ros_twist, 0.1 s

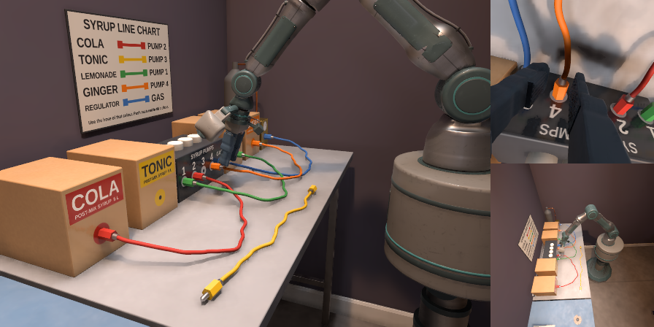R 588 283 81, 28 10 -95, -37 93 -1, 30. Base. Camera -217 977 382, 69 -67 -28, -70 -72 0

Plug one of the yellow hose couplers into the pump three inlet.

twist: {linear: {x: -0.147, y: -0.081, z: 0.010}, angular: {x: 0.00, y: -0.01, z: -1.11}}
gripper: {position: 0.032}
cmd_vel: {linear: {x: 0.000, y: 0.000}, angular: {z: 0.00}}
